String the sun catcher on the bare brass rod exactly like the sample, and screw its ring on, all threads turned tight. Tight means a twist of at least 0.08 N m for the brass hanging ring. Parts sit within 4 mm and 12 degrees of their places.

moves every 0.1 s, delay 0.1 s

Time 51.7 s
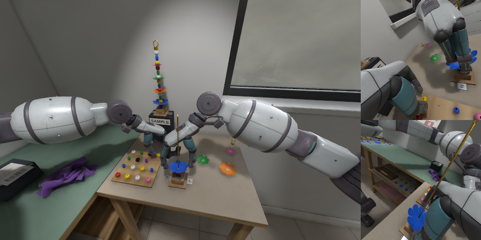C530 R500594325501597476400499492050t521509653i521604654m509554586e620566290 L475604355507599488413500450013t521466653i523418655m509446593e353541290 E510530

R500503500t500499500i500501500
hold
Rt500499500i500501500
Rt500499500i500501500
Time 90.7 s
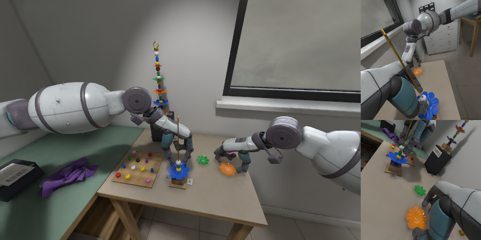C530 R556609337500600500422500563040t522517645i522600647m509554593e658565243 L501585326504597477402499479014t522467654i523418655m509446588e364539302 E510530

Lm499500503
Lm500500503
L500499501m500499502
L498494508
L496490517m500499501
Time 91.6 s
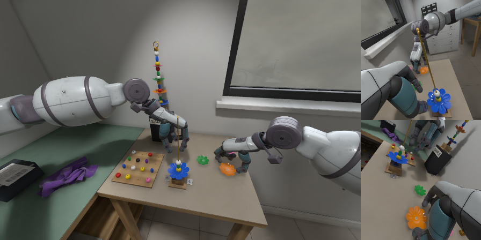C530 R556609337500600500422500563040t522517645i522600647m509554593e658565243 L497582339505597477403500478013t521465653i523418655m509445593e365539303 E510530

L462522521503489501500
L462522520504489501500
L462523520504489502500e479503476
L463522520504489502500e480501476
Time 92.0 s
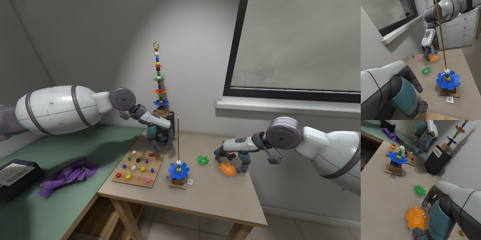C530 R556609337500600500422500563040t522517645i522600647m509554593e658565243 L479593350507598483408500461013t521465653i523418655m509445593e354542291 E510530

L465521518504490502500
L469521515503491501500
L478521511
L486519507
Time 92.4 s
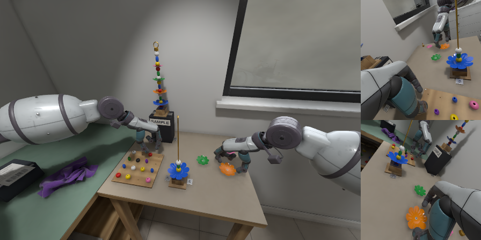C530 R556609337500600500422500563040t522517645i522600647m509554593e658565243 L467601356507599488414500450013t521465653i523418655m509445593e349543285 E510530

L494511504
hold
hold
hold
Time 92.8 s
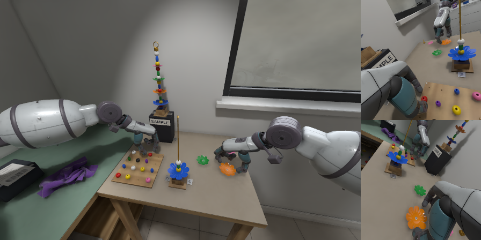C530 R556609337500600500422500563040t522517645i522600647m509554593e658565243 L464605357507599488414500450013t521465653i523418655m509445593e348545283 E510530

hold
R500503500
R499505500
R499506500
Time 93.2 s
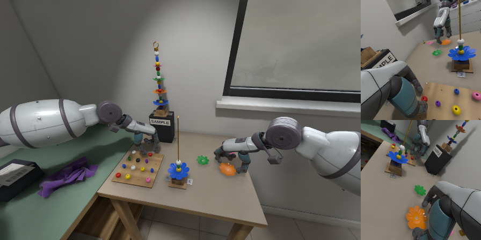C530 R556610337500600500422500563040t522517645i522600647m509554593e658565243 L464605357507599488414500450013t521465653i523418655m509445593e348545283 E510530

R500505500
R500506499
R500506499
R500506500
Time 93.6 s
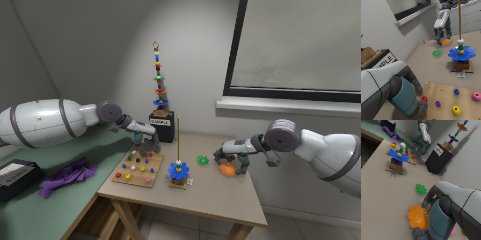C530 R556612337500600500422500563040t522517645i522600647m509554593e658566242 L464605357507599488414500450013t521465653i523418655m509445593e348545283 E510530

R500506500
R500506500
R500500500
hold
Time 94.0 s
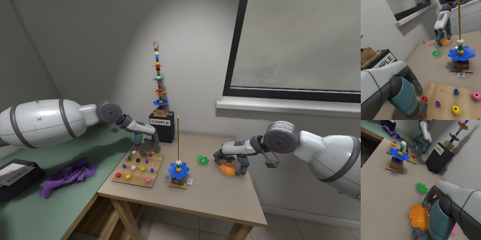C530 R556613337501600500422500563040t521517645i522600647m509554593e658567243 L464605357507599488414500450013t521465653i523418655m509445593e348545283 E510530

hold
hold
hold
hold
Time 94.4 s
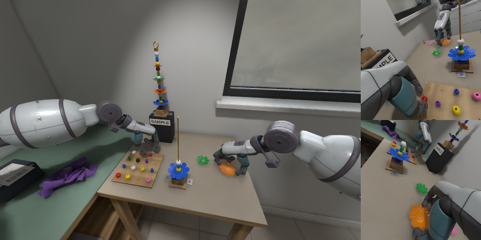C530 R556613337500600500422500563040t521517645i522600647m509554593e658567242 L464605357507599488414500450013t521465653i523418655m509445593e348545283 E510530

R500501500t502503494i501496494
R500503500t502505492i502495492
R500503500t502505492i502495492
R500502500t500502500i500499500
Rt500504500i500496500m500500498
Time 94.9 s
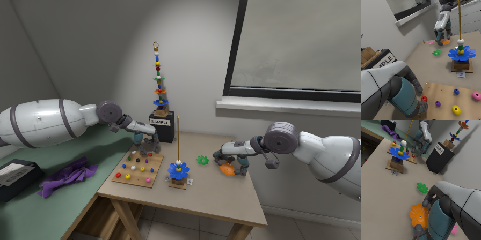C530 R556614337500600500422500563033t523521638i524594639m509554593e658567242 L464605357507599488414500450013t521465653i523418655m509445593e348545283 E510530

Rt501507499i501493499m500499496
Rt501508498i501492497
Rm500500496
Rt500507498m500500496
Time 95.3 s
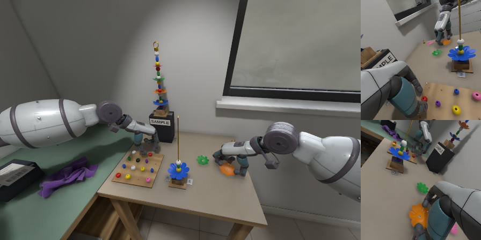C530 R556614337500600500422500563030t524523638i524593639m509553589e658567242 L464605357507599488414500450013t521465653i523418655m509445593e348545283 E510530

Ri501494498m500500496
Rm500500496
R500496500
R500491500m500500496
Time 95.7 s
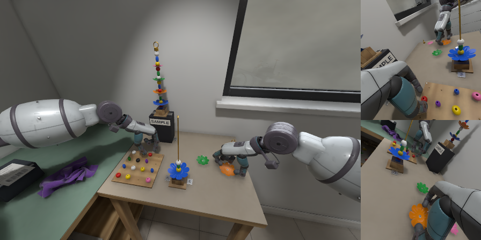C530 R556614337500600500422500563030t524523638i524593639m509554584e658567242 L464605357507599488414500450013t521465653i523418655m509445593e348545283 E510530

R500483500500499500500
R497475499500498500500m500501497
R490465498500494500500
R484457497500489500500e494485519
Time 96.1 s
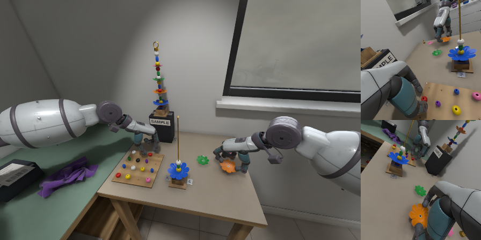C530 R555605336500600500421500561030t523524638i524593639m509555580e657564245 L464605357507599488414500450013t521465653i523418655m509445593e348545283 E510530

R480453496500486500500i501494498m500501499e491484524
R478452495499486500500e489483527
R478453495499485500500
R479452495500485500500
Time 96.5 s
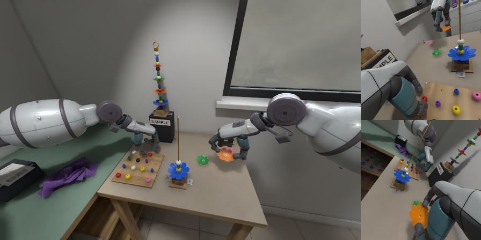C530 R547588335500600500411500547030t523524638i524593639m509556579e654559252 L464605357507599488414500450013t521465653i523418655m509445593e348545283 E510530

R479452495500486500500
R478452495499486500500
R478452495499485500500e481479530
R478453496499485500500
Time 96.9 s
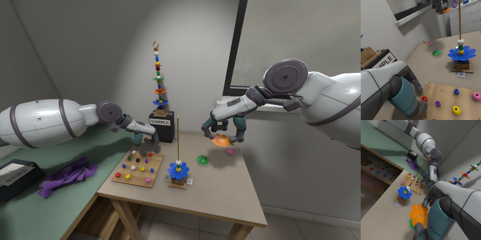C530 R538567333500600501403500526030t523524638i524592639m509556579e647552265 L464605357507599488414500450013t521465653i523418655m509445593e348545283 E510530

R479453496500486500500
R478453495500486500500
R476455494499485500500e471476530
R471459493499486500500e469474529
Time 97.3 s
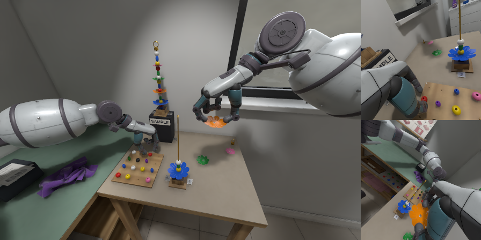C530 R529546331500600501400500504030t523524638i524592639m509556579e638543278 L464604357507599488414500450013t521465653i523418655m509445593e348545283 E510530

R462471492500492500500
R455484490500497500500
R454493490
R458498491e476490517
